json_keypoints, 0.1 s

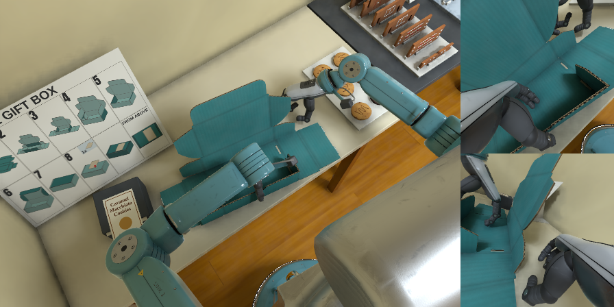R 522 -154 16, -16 37 -92, 68 71 16, 21, tips 17 21 106, 17 72 108, 6 44 74. L 393 37 32, -36 -1 -93, -93 -2 36, 68, tips 15 -6 124, 22 -89 125, 4 -88 126. Base. Camera 130 179 900, 39 -14 -91, -47 -88 -6
{"right": {"points": [541.5, -198.5, 125.5, 508.0, -169.3, 12.2, 536.2, -139.7, 19.0], "thumb": [16.9, 21.4, 106.5], "index": [16.5, 72.2, 108.0], "middle": [6.3, 43.5, 74.1]}, "left": {"points": [436.2, 38.1, 143.9, 352.4, 35.7, 47.5, 434.2, 37.6, 16.2], "thumb": [14.6, -6.1, 124.4], "index": [21.6, -89.5, 125.1], "middle": [3.9, -88.0, 125.7]}, "base": [0.0, 0.0, 0.000]}

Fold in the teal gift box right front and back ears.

{"right": {"points": [548.6, -211.2, 117.9, 501.0, -175.3, 11.6, 532.7, -147.8, 15.0], "thumb": [16.8, 20.9, 106.6], "index": [16.5, 72.9, 108.3], "middle": [6.3, 43.6, 73.5]}, "left": {"points": [435.4, 34.9, 129.4, 346.1, 34.3, 37.7, 427.4, 34.6, 1.7], "thumb": [13.7, -7.9, 124.5], "index": [26.6, -95.5, 125.3], "middle": [3.7, -88.2, 125.7]}, "base": [-0.1, 0.2, 0.000]}
